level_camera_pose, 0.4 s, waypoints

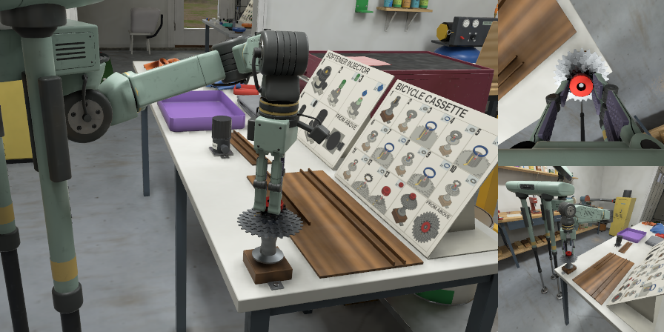R 59 371 787, 0 100 1, -34 0 -94, 39. Base. Camera 1322, 2 37 93, 100 -5 0
R515593447500600501466500406039 B500500500

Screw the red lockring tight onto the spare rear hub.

R515593447500600500440500420030
